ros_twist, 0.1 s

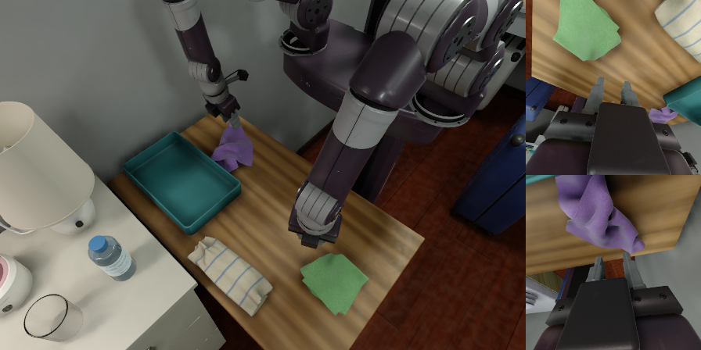R 254 -294 112, -26 1 -96, -3 -100 0, 35. L 409 132 142, -20 -9 -98, 42 -91 0, 34. Base. Camera 706 275 790, -43 -42 -80, -68 73 -2

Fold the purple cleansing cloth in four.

right_twist: {linear: {x: -0.019, y: -0.045, z: 0.008}, angular: {x: 0.02, y: 0.17, z: 0.17}}
right_gripper: {position: 0.035}
left_twist: {linear: {x: -0.003, y: 0.001, z: 0.001}, angular: {x: 0.00, y: 0.00, z: 0.00}}
left_gripper: {position: 0.034}
cmd_vel: {linear: {x: 0.000, y: 0.000}, angular: {z: 0.00}}
